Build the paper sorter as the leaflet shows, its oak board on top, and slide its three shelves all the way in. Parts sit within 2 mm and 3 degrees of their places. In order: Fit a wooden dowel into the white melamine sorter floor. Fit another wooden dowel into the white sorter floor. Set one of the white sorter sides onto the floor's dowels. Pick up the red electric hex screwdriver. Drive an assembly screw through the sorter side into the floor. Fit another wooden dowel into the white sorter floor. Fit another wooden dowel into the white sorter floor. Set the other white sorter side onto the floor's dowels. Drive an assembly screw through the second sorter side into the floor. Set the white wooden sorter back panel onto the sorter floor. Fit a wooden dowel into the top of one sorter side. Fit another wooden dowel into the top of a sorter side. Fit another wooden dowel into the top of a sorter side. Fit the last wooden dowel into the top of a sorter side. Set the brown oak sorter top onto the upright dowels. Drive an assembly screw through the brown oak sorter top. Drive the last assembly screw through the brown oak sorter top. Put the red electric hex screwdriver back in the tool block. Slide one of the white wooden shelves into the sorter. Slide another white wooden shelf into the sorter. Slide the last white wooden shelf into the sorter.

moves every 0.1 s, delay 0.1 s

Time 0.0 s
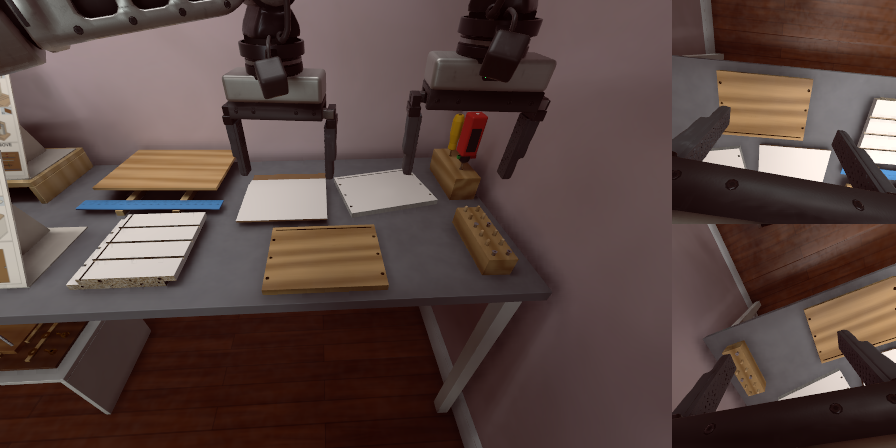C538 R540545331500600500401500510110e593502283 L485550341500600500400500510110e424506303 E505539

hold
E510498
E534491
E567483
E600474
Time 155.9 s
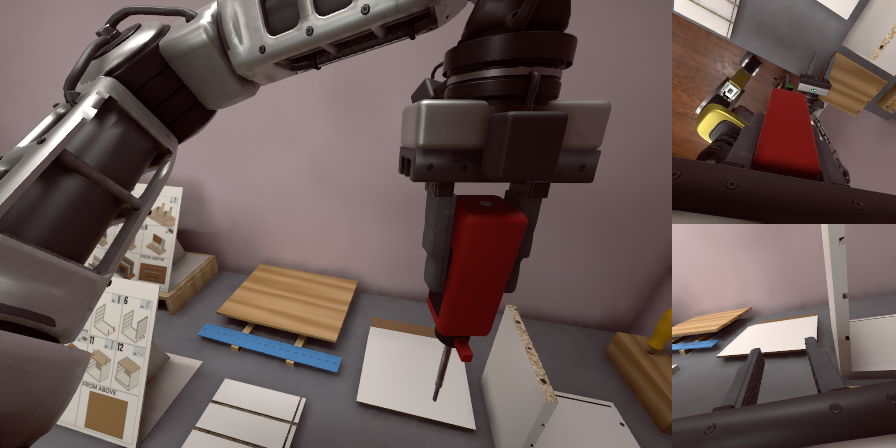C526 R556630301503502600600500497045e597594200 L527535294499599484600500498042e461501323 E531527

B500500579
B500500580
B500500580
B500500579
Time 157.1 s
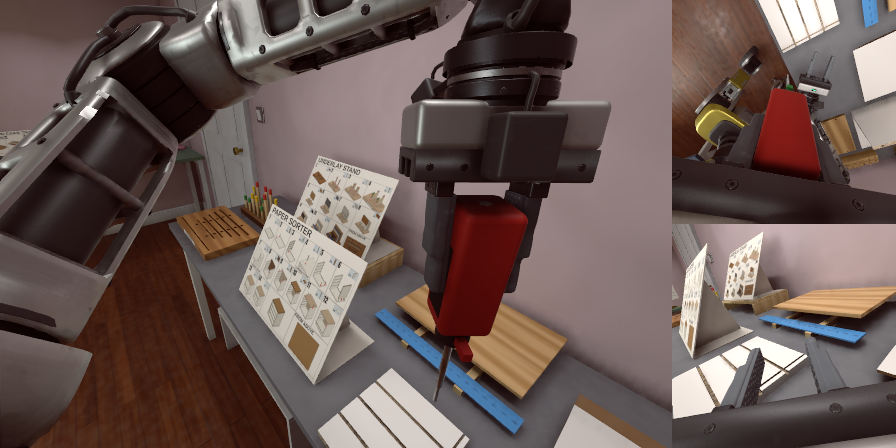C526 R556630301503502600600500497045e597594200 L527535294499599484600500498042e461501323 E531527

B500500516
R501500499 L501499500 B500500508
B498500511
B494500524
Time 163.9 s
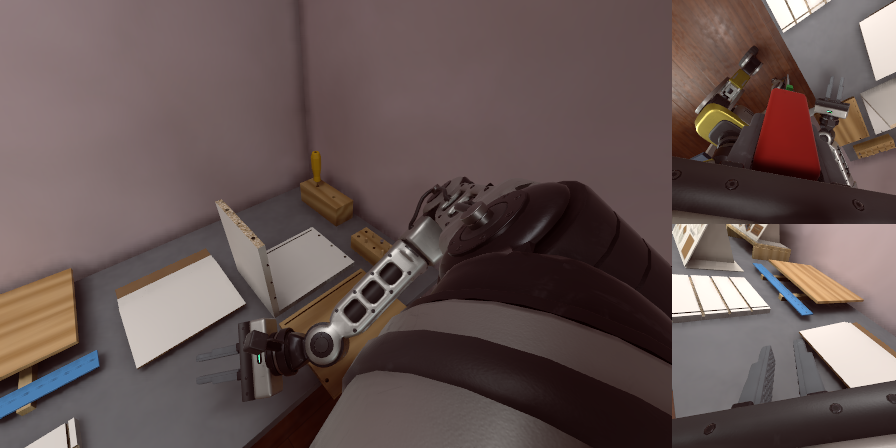C539 R447621305405531495479450584022e550567338 L435530260516599498509500600042e402495196 E445540

R528499532523485489500
R529499532523484489500
R529499532523483489500
R527499530521484490500
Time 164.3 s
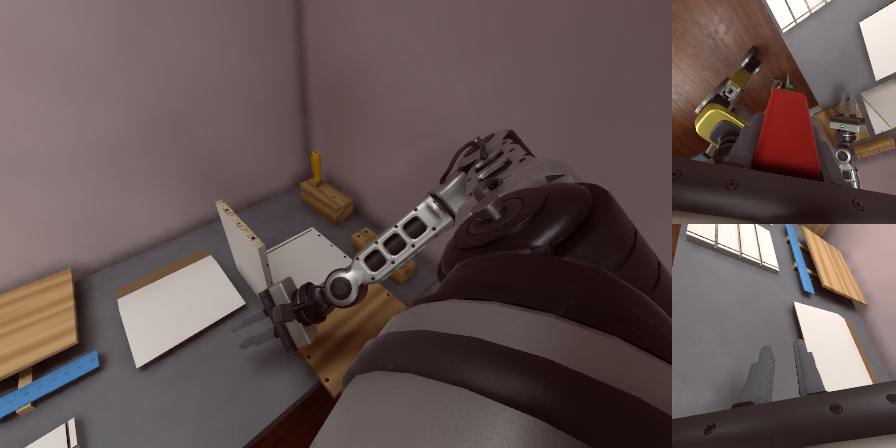C539 R460620319414550488453431555022e560550341 L435530260516599498509500600042e402495196 E445540

R519500523516488493500e515486496
R511500514509492496500e512498494
R509500510506494497500e509499495
R509501510506495497500e506497497
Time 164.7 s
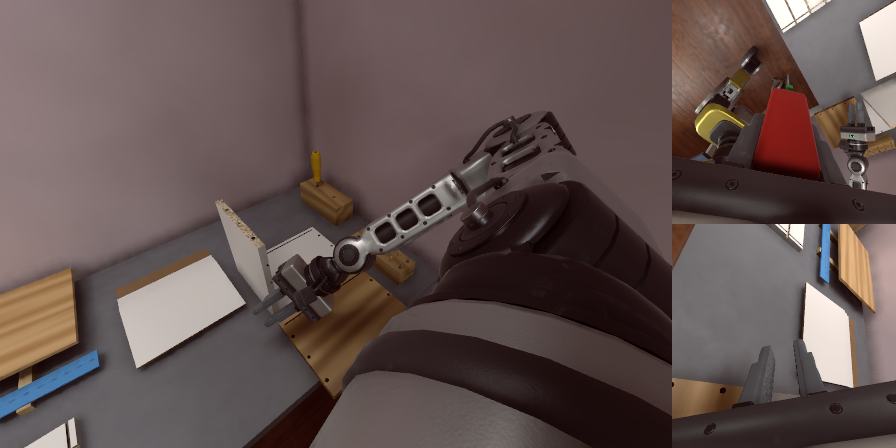C539 R468620327422560485438428532022e567543339 L435530260516599498509500600042e402495196 E445540

R507499510506495498500
R507499509506495498500
R507499509506495498500
R512500514509492496500
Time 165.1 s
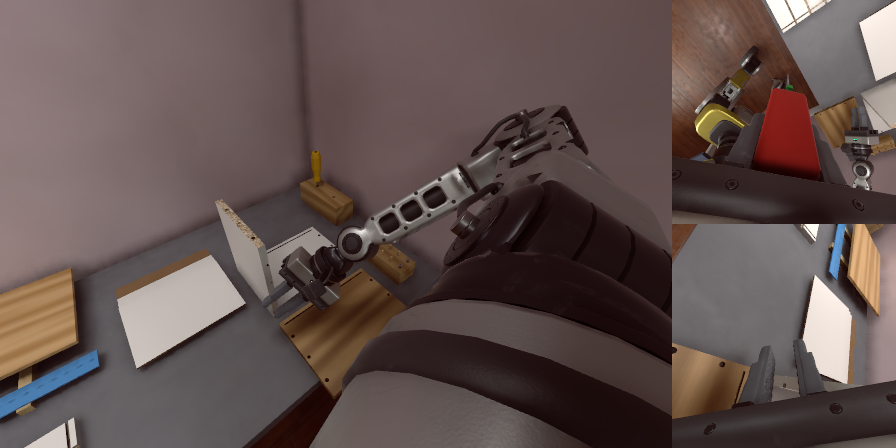C539 R471620331425565485434428520022e569541338 L435530260516599498509500600042e402495196 E445540

R521499525515486493500
R527498533519481492500
R529499535519478491500
R529499535519478490500
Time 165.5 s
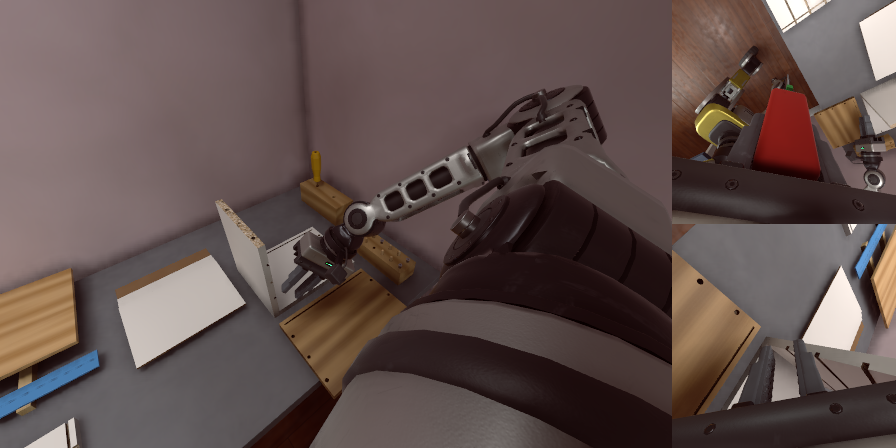C539 R481619342436575485426434488022e571535338 L435530260516599498509500600042e402495196 E445540

R530499535519478490500
R530499536518477490500
R531499537516476490500
R531499537515476489500
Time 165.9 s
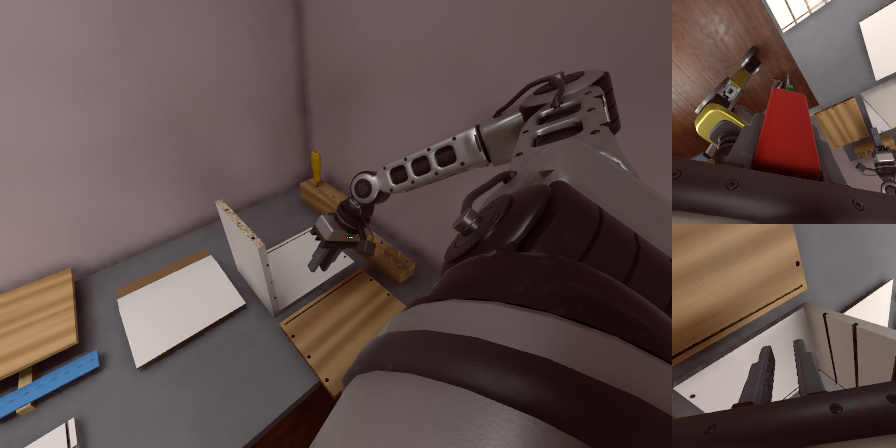C539 R494619357453588488428454447022e573530337 L435530260516599498509500600042e402495196 E445540

R531499537515476489500
R531499538514476489500
R532500539512476488500
R532503539511475487500
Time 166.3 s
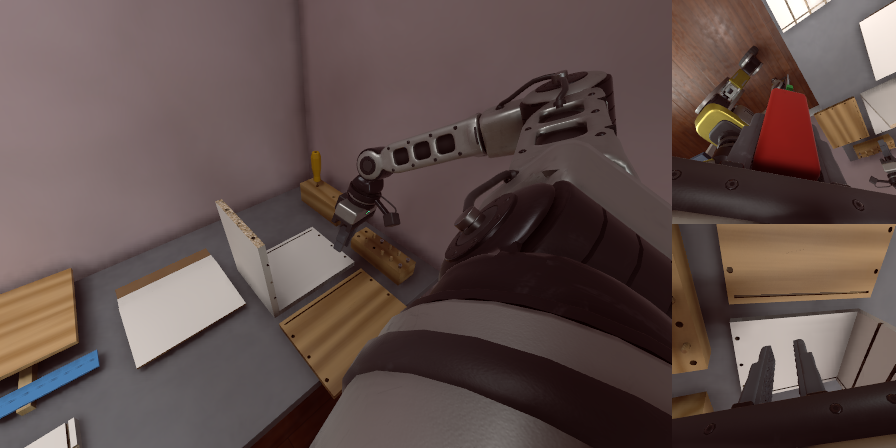C539 R508618373472596494448479417022e572530337 L435530260516599498509500600042e402495196 E445540

R532505539509475486500
R529508535507477487500
R523513529505480489500
R515515520503485491500
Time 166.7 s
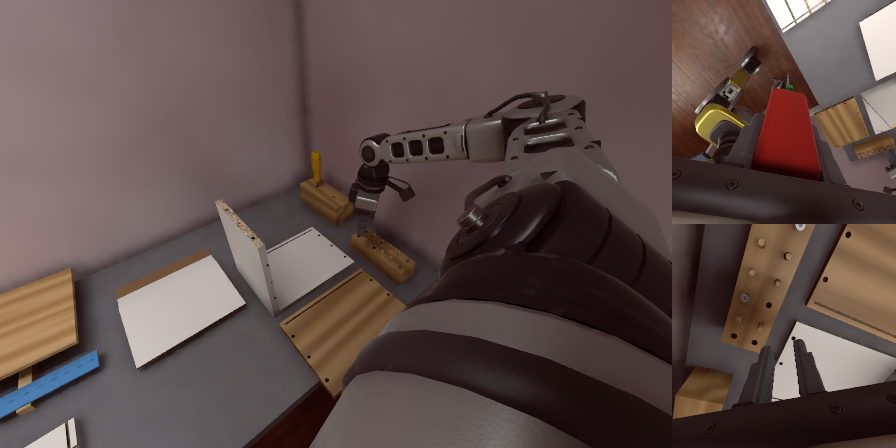C539 R521621389492600498478497403022e569537339 L435530260516599498509500600042e402495196 E445540

R507513510502490494500
R502508504501495497500
R500504501
hold
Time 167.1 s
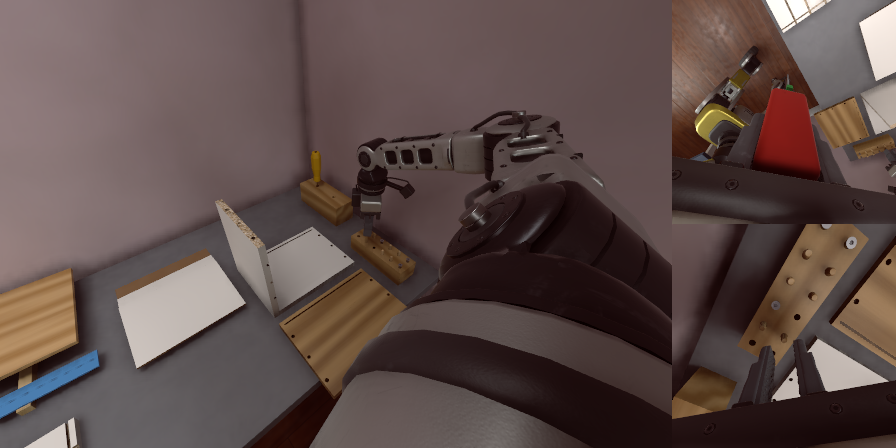C539 R524625393500600499490499400022e565543340 L435530260516599498509500600042e402495196 E445540

hold
hold
R500505500
R500510500
R500516500
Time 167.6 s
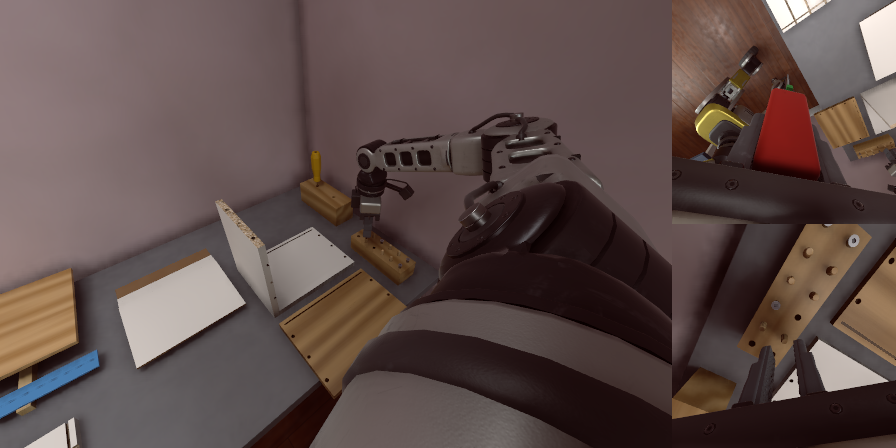C539 R524627393500600500490500400022e565544341 L435530260516599498509500600042e402495196 E445540

R500517500
R500515499
R501511500
R500506500
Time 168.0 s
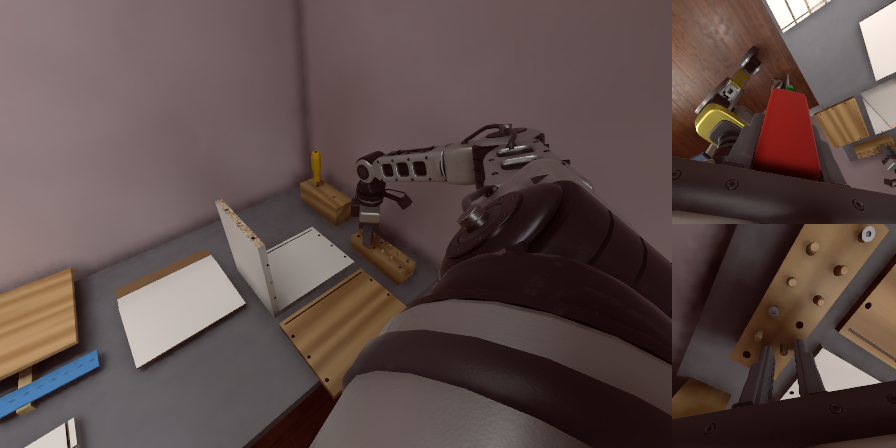C539 R524633393500600500490500400022e563548341 L435530260516599498509500600042e402495196 E445540

hold
hold
hold
R500499500500500500478
hold
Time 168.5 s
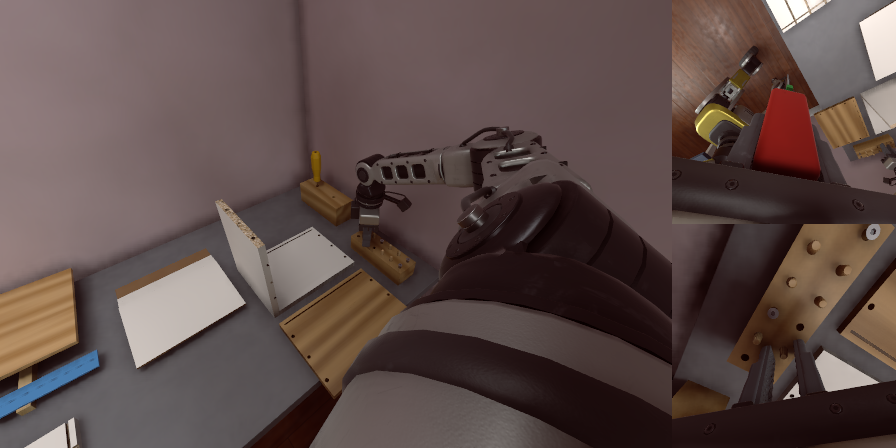C539 R524635393500600500490500400022e562548341 L435530260516599498509500600042e402495196 E445540

hold
hold
hold
R500496501
R500491500
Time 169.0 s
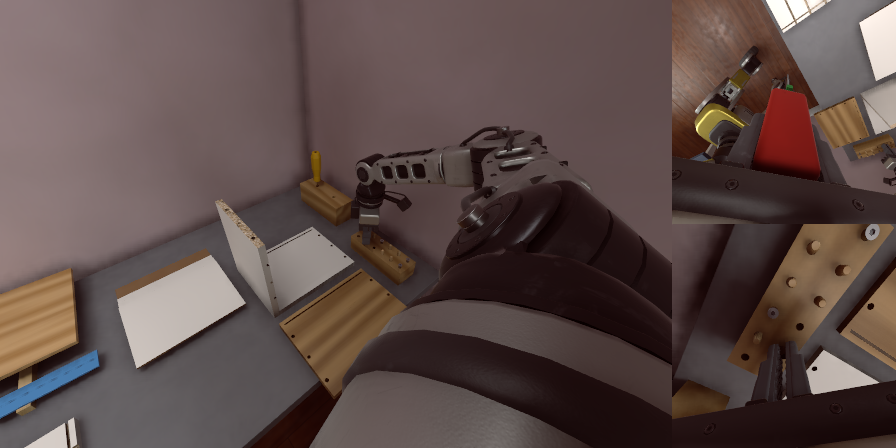C539 R524634393500600500490500400006e562548341 L435530260516599498509500600042e402495196 E445540

R500484500
R497479498
R488483494
R479493490
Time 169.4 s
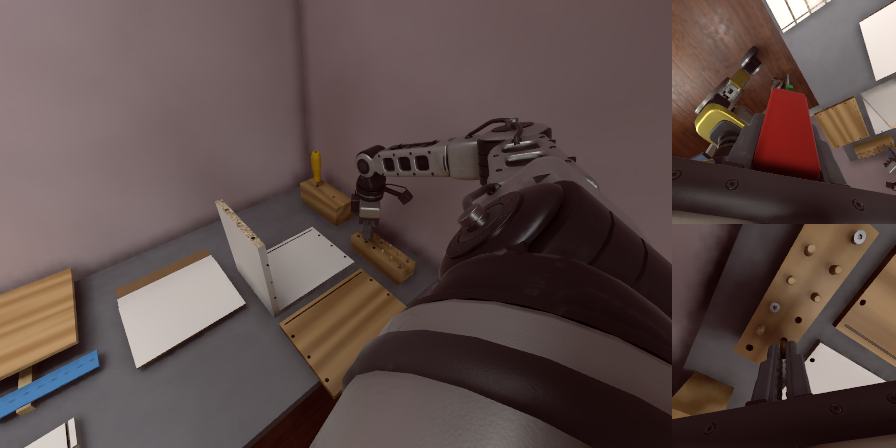C539 R523628393500600500490500400006e564545341 L435530260516599498509500600042e402495196 E445540

R472506487
R470514486501499500500
R479516489
R489512494500500500500
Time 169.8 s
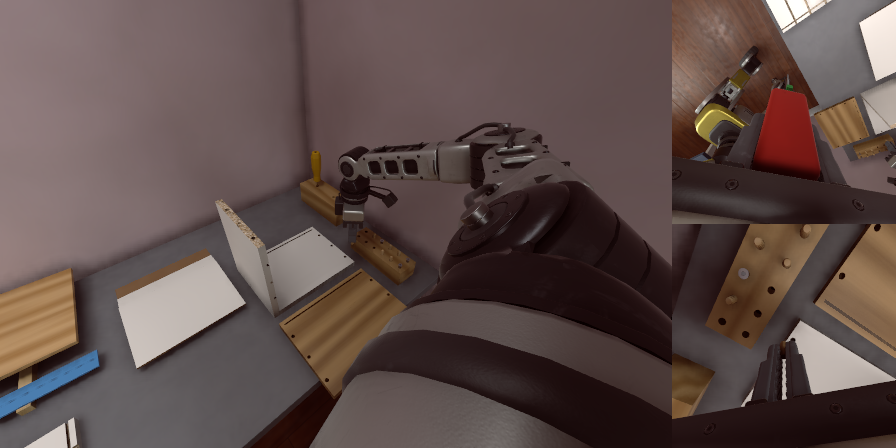C539 R512629388500600500491500400006e561548341 L435530260516599498509500600042e402495196 E445540

R496507498
hold
hold
hold
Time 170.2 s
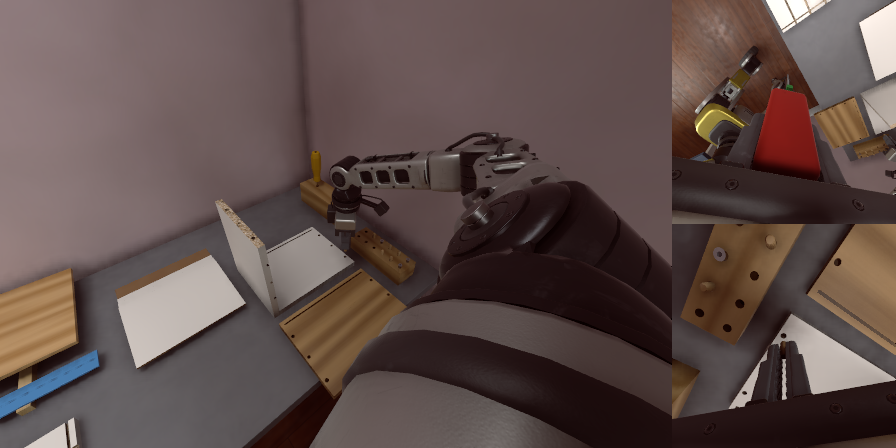C539 R509632387500600500491500400006e559551341 L435530260516599498509500600042e402495196 E445540

R500503500
R500507500
R500511500
R500513501
R500513500
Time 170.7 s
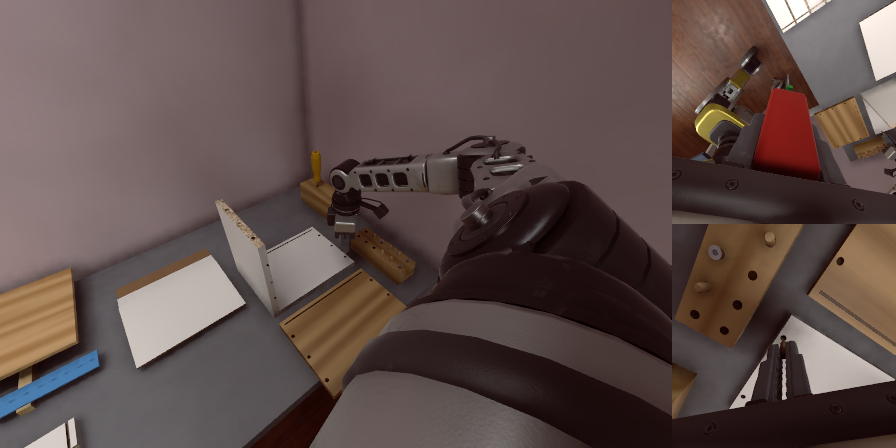C539 R509635387500600500491500400006e558552341 L435530260516599498509500600042e402495196 E445540

R500511500
R500509500
R500509500
R500512500
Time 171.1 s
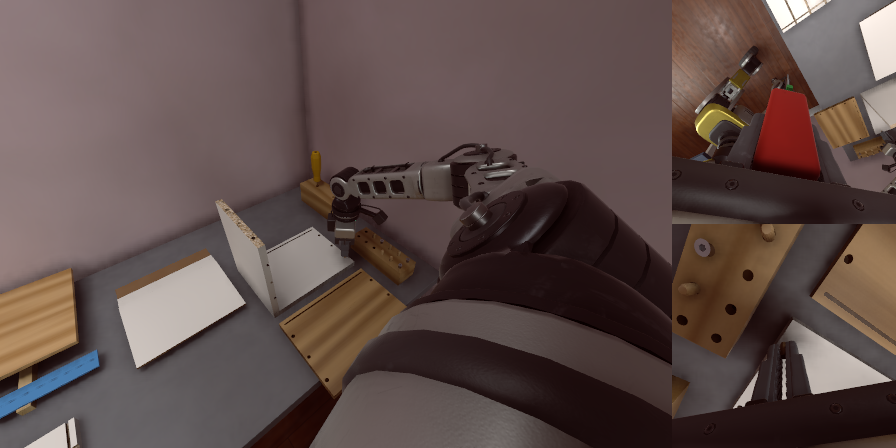C539 R509639387500600500491500400006e557555341 L435530260516599498509500600042e402495196 E445540

R500513500
R500513500
R500514500
hold
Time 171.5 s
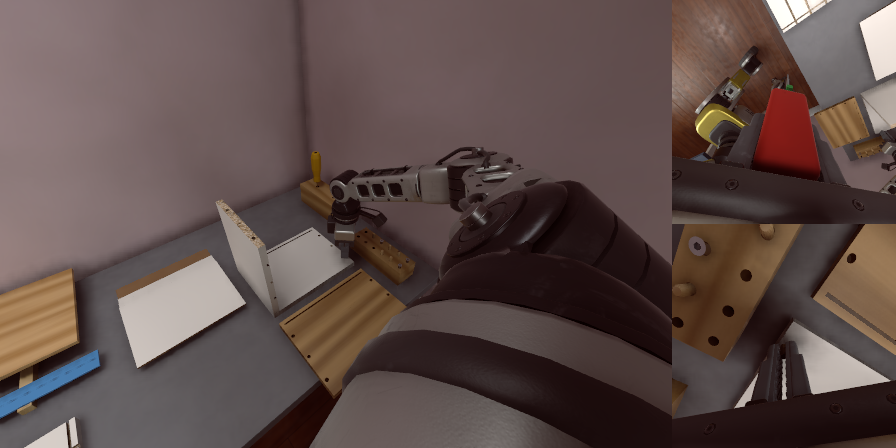C539 R509641388500600500491500400006e556556342 L435530260516599499509500600042e402496197 E445540

hold
hold
R500502502
hold
hold
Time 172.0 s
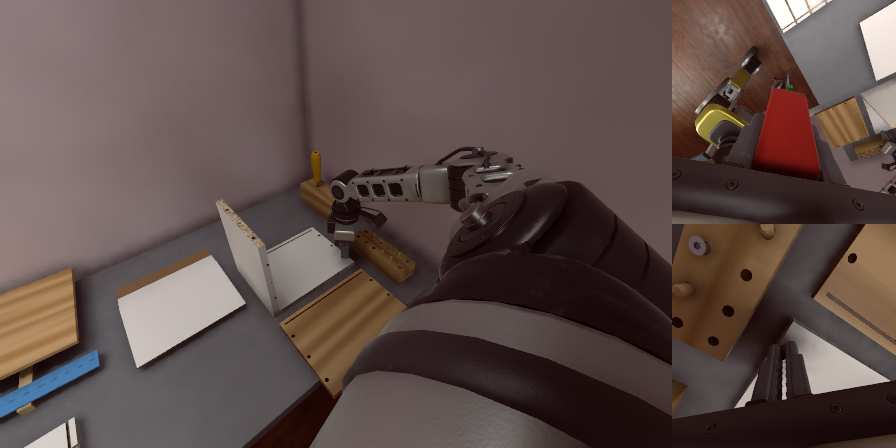C539 R509641387500600500491500400006e556556341 L435530260516599498509500600042e402495196 E445540

hold
hold
R500500500
hold
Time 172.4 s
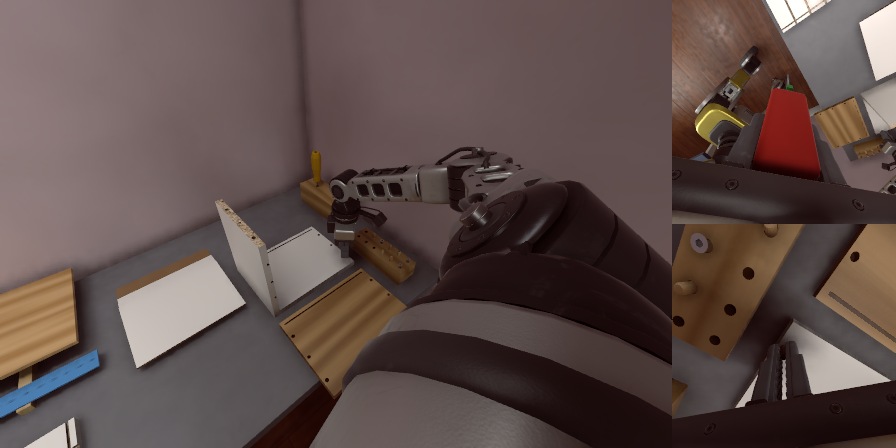C539 R509641387500600500491500400006e556556341 L435530260516599498509500600042e402495196 E445540

hold
hold
R500500500500500500516
hold
hold
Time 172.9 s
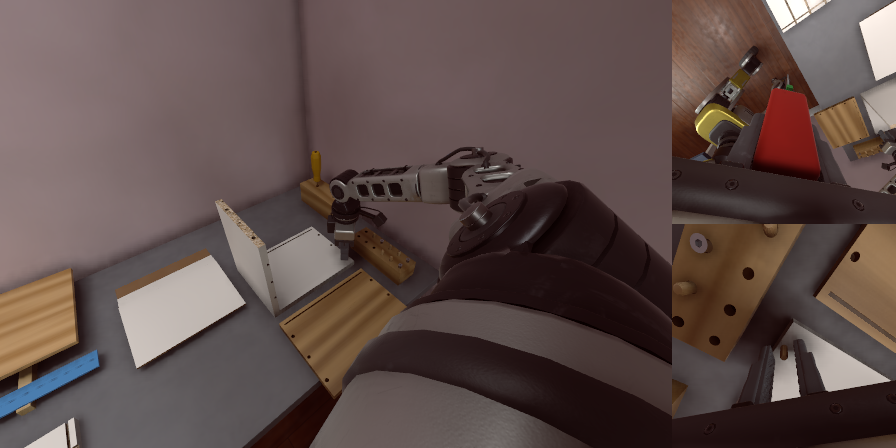C539 R509641387500600500491500400022e556556341 L435530260516599498509500600042e402495196 E445540

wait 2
R500501499
R501500498
R501489498
R502475500
R506468504
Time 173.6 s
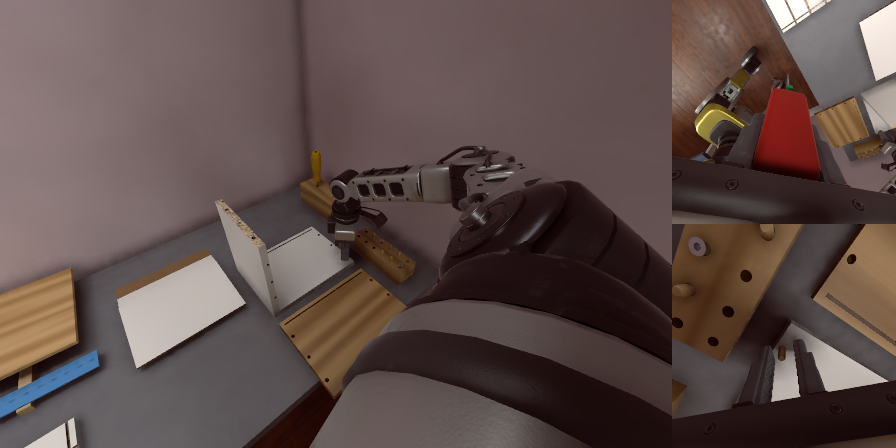C539 R509640387500600500491500400022e557555341 L435530260516599498509500600042e402495196 E445540

R513469507
R524474513
R534481519
R537489521
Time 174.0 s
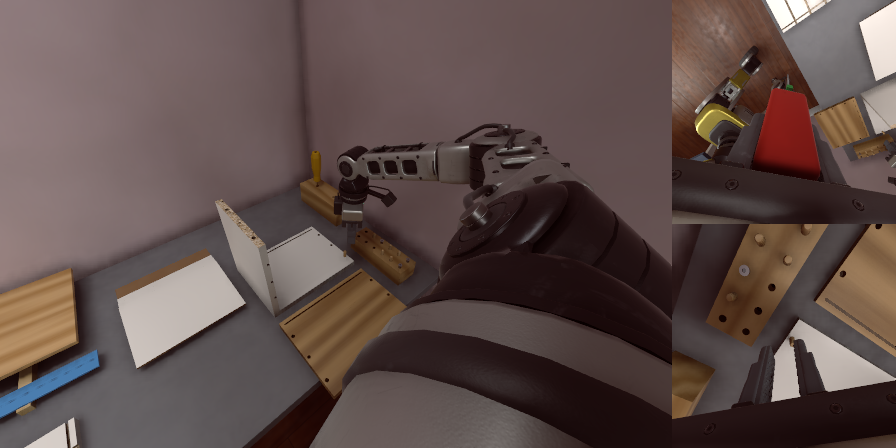C539 R515627390500600500491500400022e562547341 L435530260516599498509500600042e402495196 E445540

R533496519
R523502512
R512506506
R504505502
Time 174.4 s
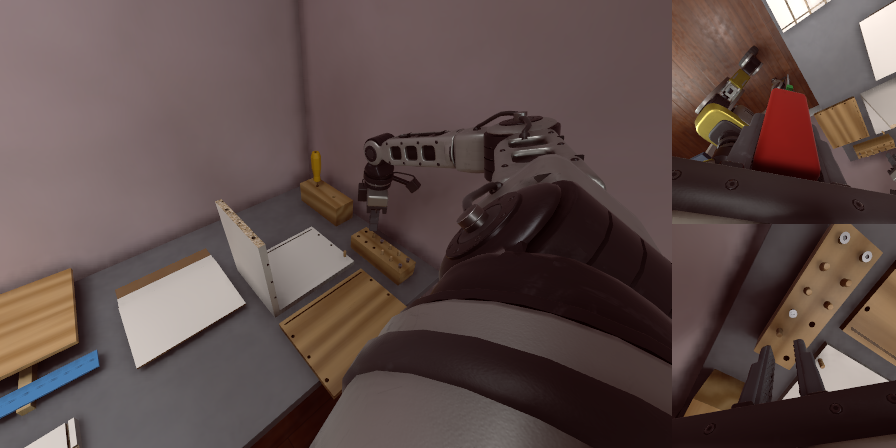C539 R529624397500600500491500400022e565543340 L435530260516599498509500600042e402495196 E445540

R501503501
hold
R500500500
R500500500
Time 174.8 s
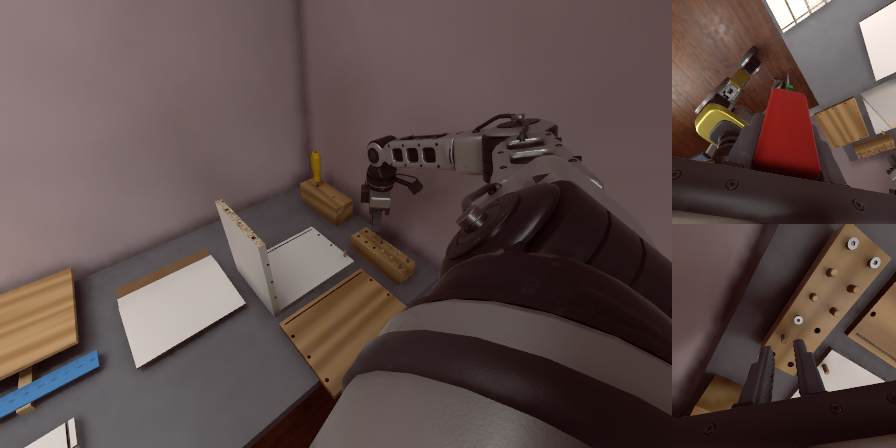C539 R530626398500600500491500400022e565544340 L435530260516599498509500600042e402495196 E445540

R500505500
R500510500
R499515500
R499517500
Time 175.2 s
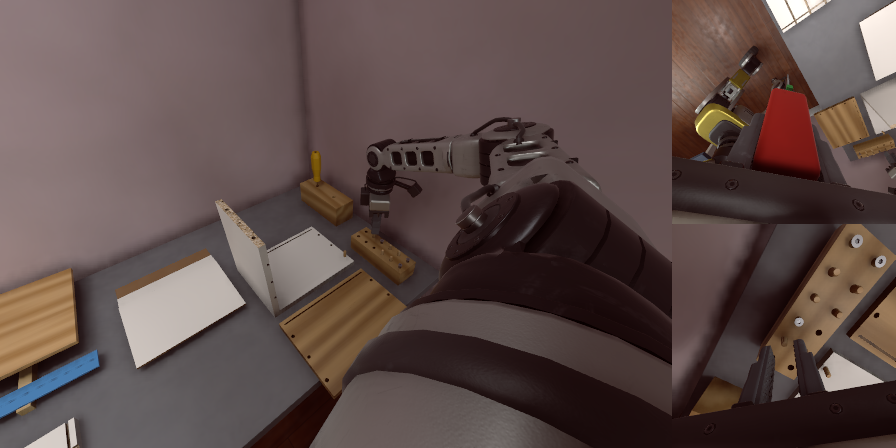C539 R530628398500600500491500400022e564545340 L435530260516599498509500600042e402495196 E445540

R500516500
R501511500
R500506500
hold
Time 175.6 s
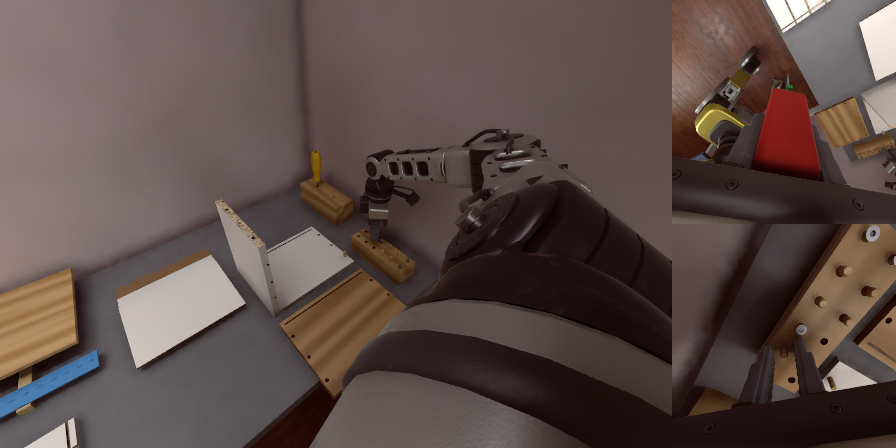C539 R530634398500600500491500400022e562549340 L435530260516599498509500600042e402495196 E445540

hold
R500499500
R500499500500500500478
hold
hold
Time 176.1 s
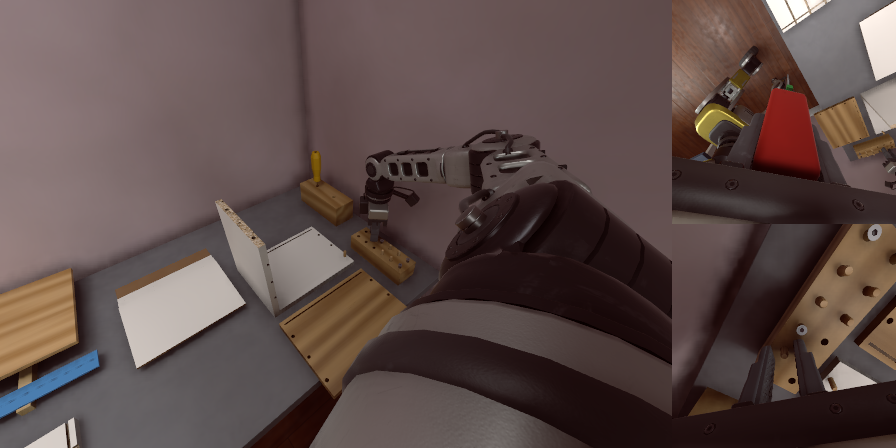C539 R530634398500600500491500400010e562550341 L435530260516599498509500600042e402495196 E445540

hold
hold
R500496500
R500490500
R500480499
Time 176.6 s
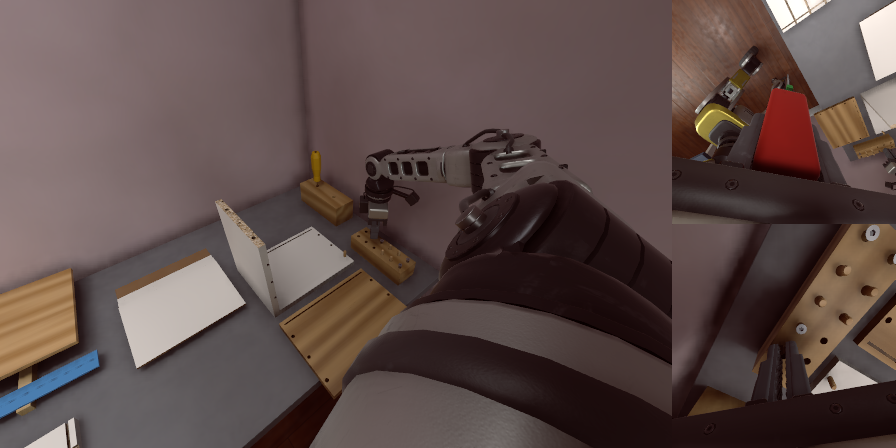C539 R530633398500600500491500400006e562549340 L435530260516599498509500600042e402495196 E445540

R499472497
R498466492
R496461487
R494453481
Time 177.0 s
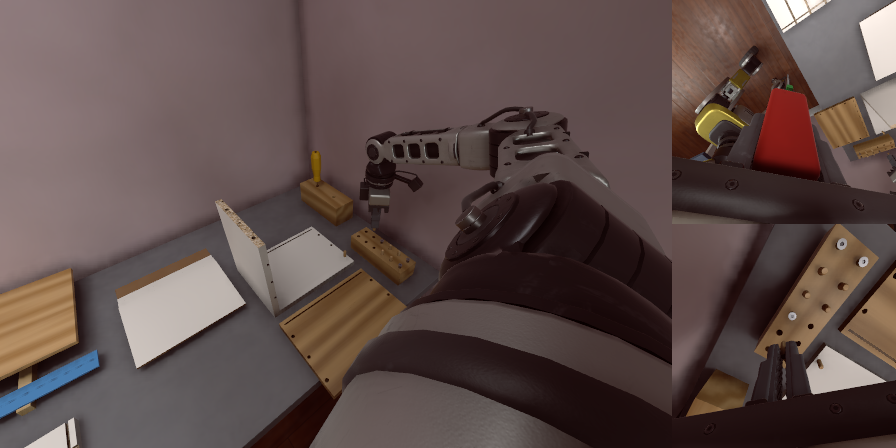C539 R529621395500600500491500400006e566542340 L435530260516599498509500600042e402495196 E445540

R492445477
R491441475
R491441474
R491441474e513476487
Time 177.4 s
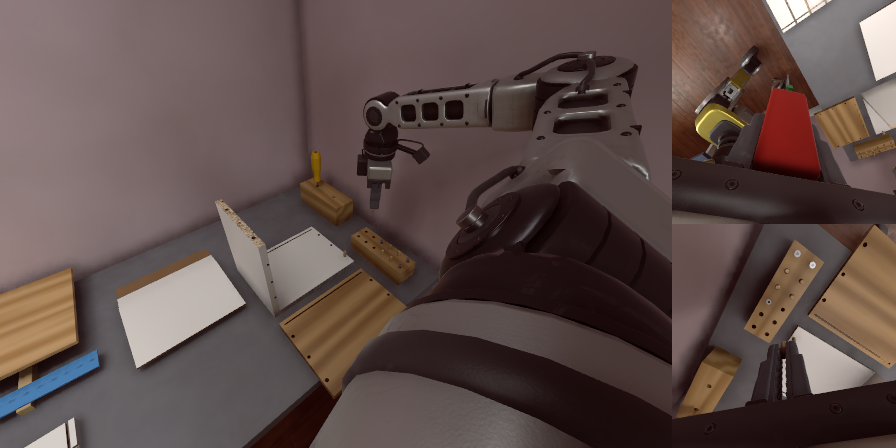C539 R525597386500600501491501400006e573526336 L435530260516599498509501600042e402495196 E445540

R491441474
R492446477
R493454480
R495467486
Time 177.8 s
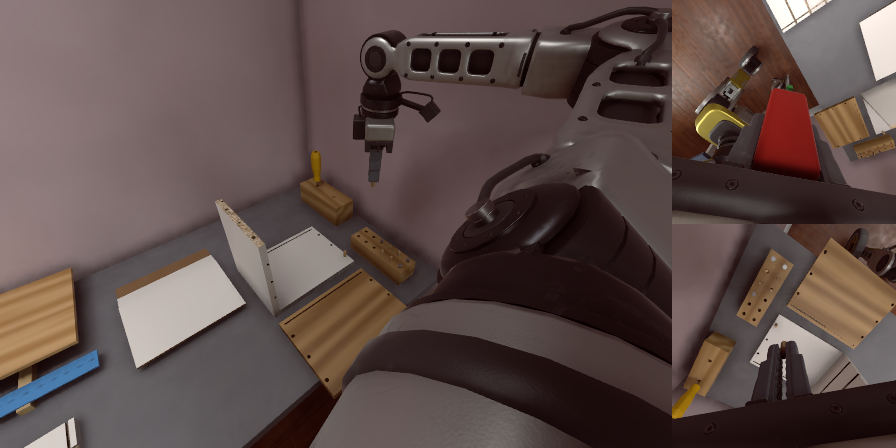C539 R522573375500600501491501400006e578516331 L435530260516599498509500600042e402495196 E445540

R497480492
R499492496
R500498499
hold
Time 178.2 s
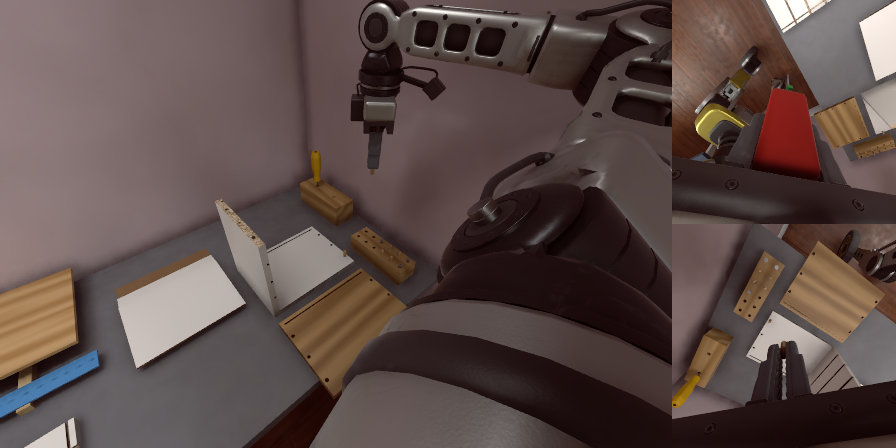C539 R520565372500600500491500400006e579515330 L435530260516599498509500600042e402495196 E445540

hold
B500500501
B500500510
B500500526
R499500500 B500500544
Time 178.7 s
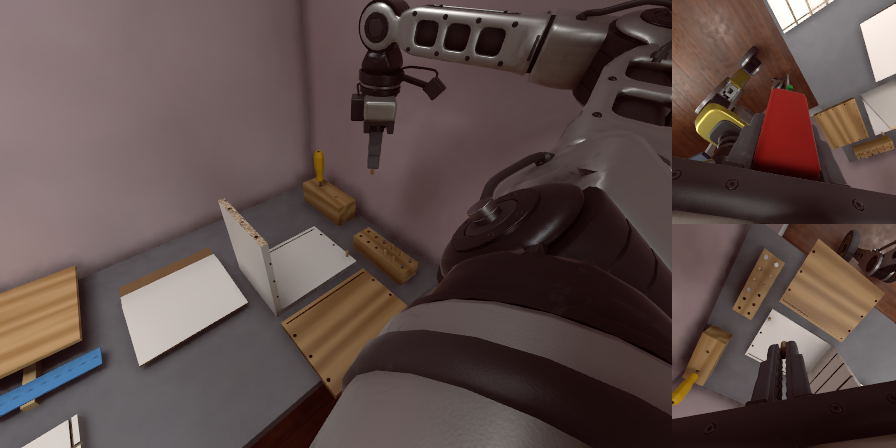C539 R520565372500600500491500400006e580515329 L435530260516599498509501600042e401495197 E445540

R498500500 L499499499 B500500557
B500500563
R499500499 L500499499 B500500563
B500500556
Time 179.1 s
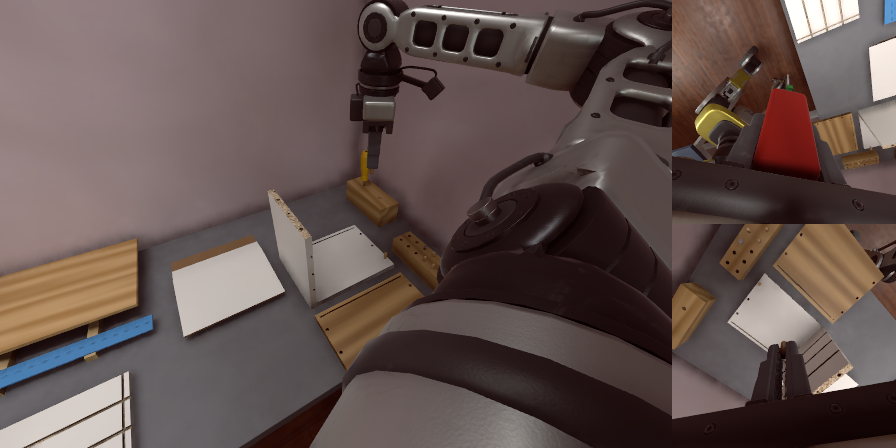C539 R520565372500600500491500400006e581516329 L435530260516599498509500600042e401495198 E445540

R500500500 B500500544
B500500528
R502500500 L501499501
R503500500
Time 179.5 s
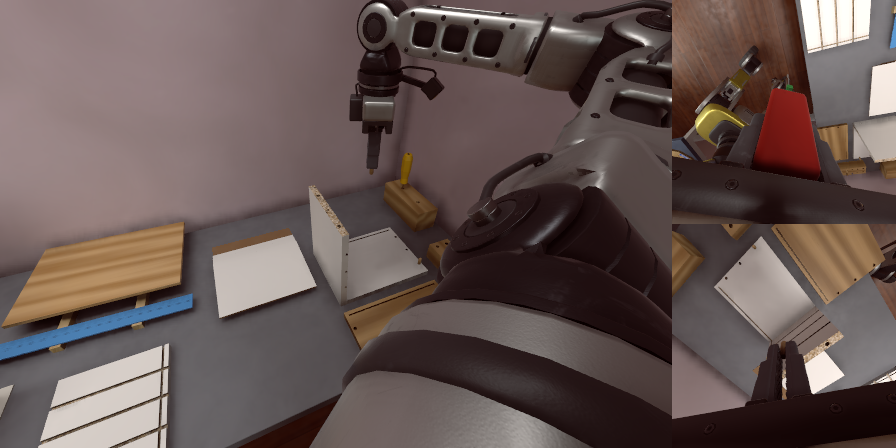C539 R520565372500600500491500400006e579516330 L435530260516599498509500600042e402495196 E445540

hold
hold
hold
R500501500 L500500500
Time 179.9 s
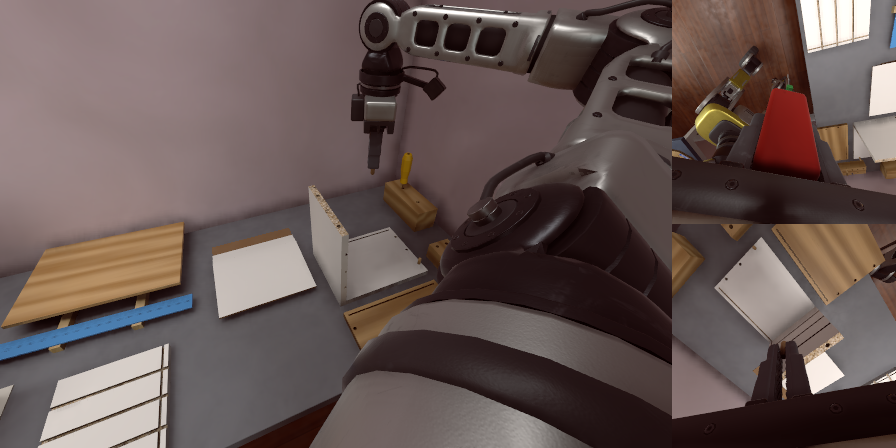C539 R520565372500600500491500400006e579515330 L435530260516599498509500600042e402495196 E445540

R500505500e500505500 L500504500e500504500
R500511500e500512500 L500510500e500511500
R500518500e500518500 L500517500e500518500
R500524500e500520500 L500523500e500522500
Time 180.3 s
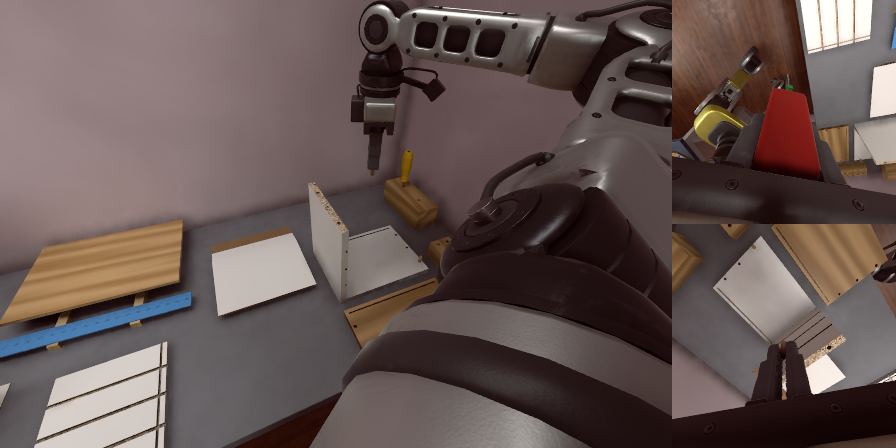C539 R520566372500600500491500400006e579514330 L435530260516599498509500600042e402495196 E445540

R500527500e500521499 L500526500e499523500
R500524500e500521500 L500522500e499522500
R500520500e500520500 L500519500e500520500
R500519499e500520500 L500518500e501519500
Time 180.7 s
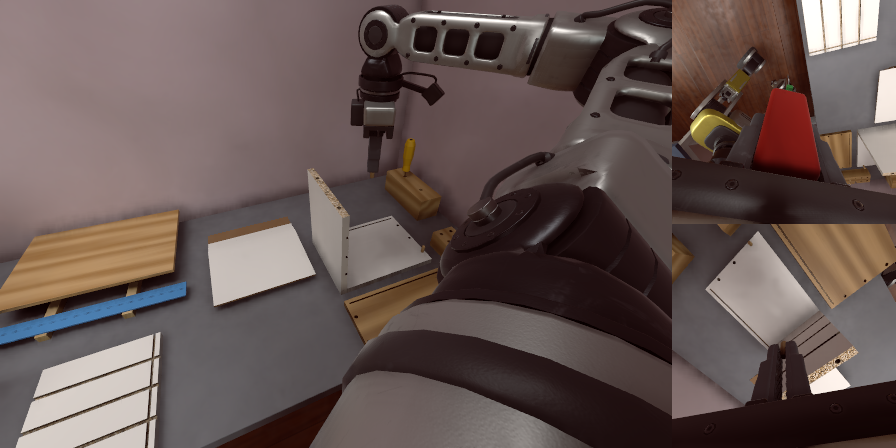C539 R520567372500600500491500400006e579514330 L435532260516599498509500600042e401495196 E445540

R501519500e500521500 L500519500e501520500
R501520500e500522500 L500520500e500521500
R500521500e500521500 L501520500e500520500
R500520500e500520500 L501518500e500519500
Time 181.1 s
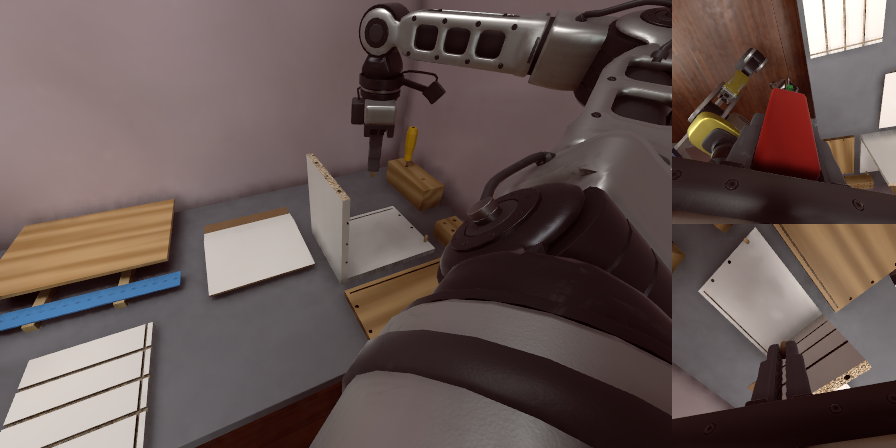C539 R521567372500600500491500400006e579514330 L435532260516599498509500600042e401495196 E445540

R500520500e500519500 L500518500e500519500
R500518500e500519500 L500517500e500519500
R500514500e500519500 L500514500e502517500
R500507500e500514500 L500506500e502511500
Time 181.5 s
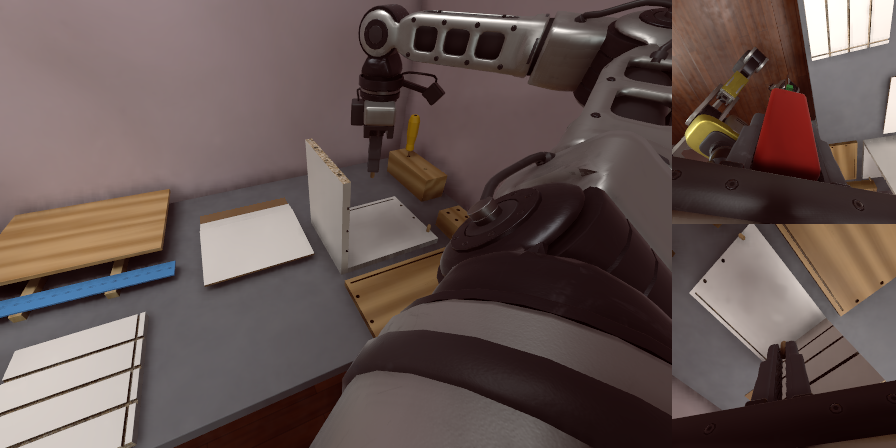C539 R521567372500600500491500400006e579514330 L435531260516599498509500600042e401495196 E445540

hold
hold
hold
hold
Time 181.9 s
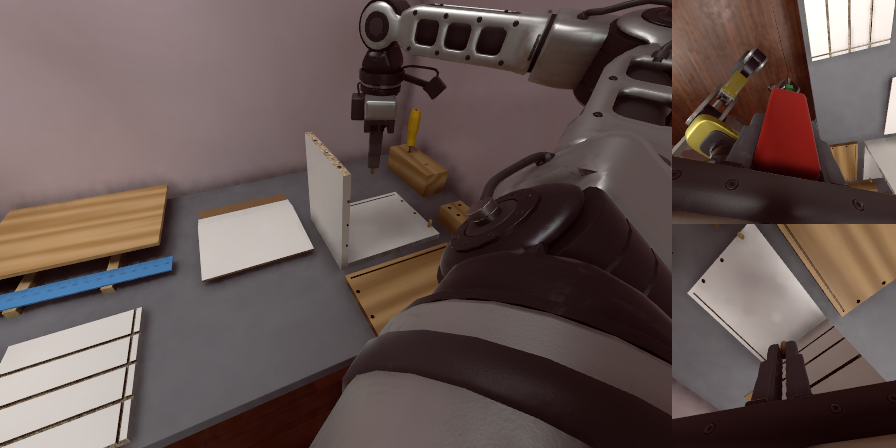C539 R521565372500600500491500400006e579515330 L435529260516599498509500600042e402495196 E445540

R504504504500498500500
R509508511500496500500
R516514521500493500500
R523522530500489500500
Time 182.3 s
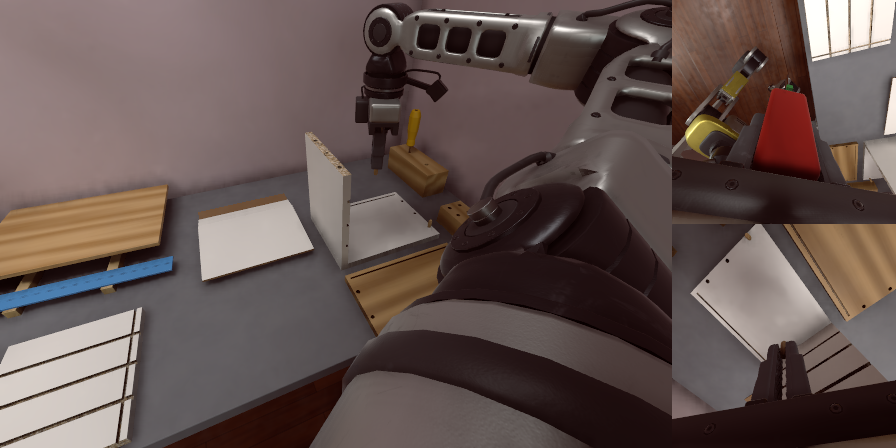C539 R523567375500600500495500400006e579515330 L435530260516599498509500600042e402495196 E445540

R529529538500487500500
R533534542501485500500
R534538543501484500500
R532539541501485500500
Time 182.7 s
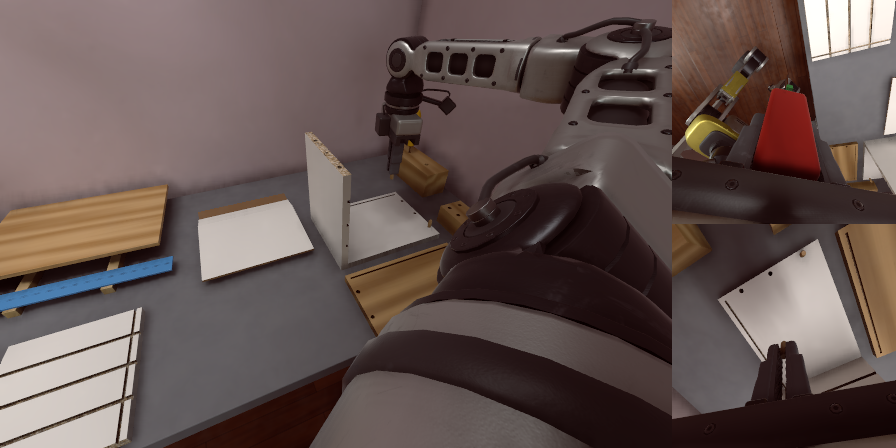C539 R536580392500600499516499401006e578519332 L435530260516599498509500600042e402495196 E445540

R527540534501486499500
R521538526501488499500
R512530516501491499500
R505520508501494500500
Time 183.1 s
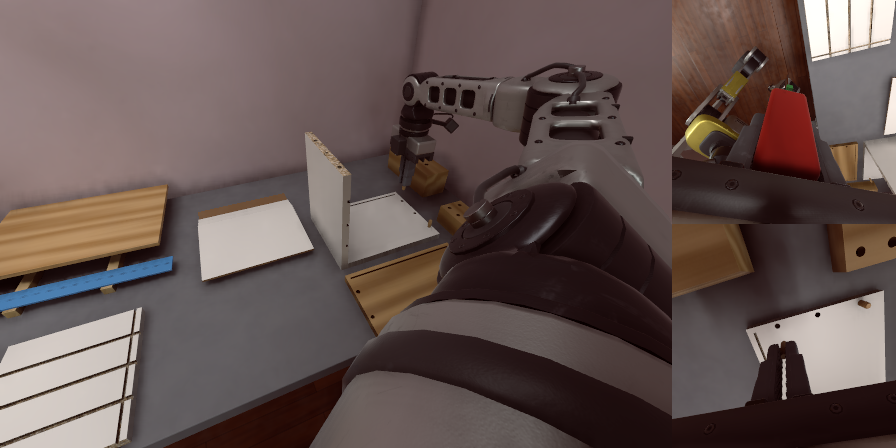C539 R547597405500600499534499406006e572530337 L435530260516599498509500600042e402495196 E445540

R501510502
hold
hold
hold
R500504500
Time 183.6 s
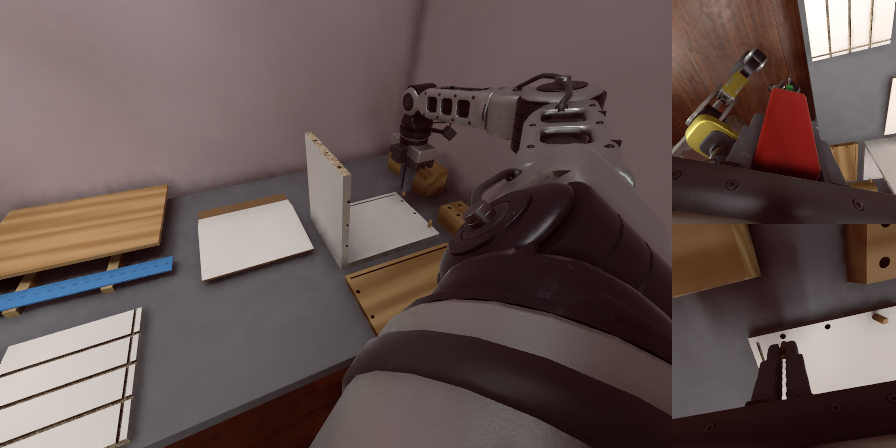C539 R548601406500600500538500407006e571532338 L435530260516599498509500600042e402495196 E445540

R500508501
R499512501
R499514501
R500513500
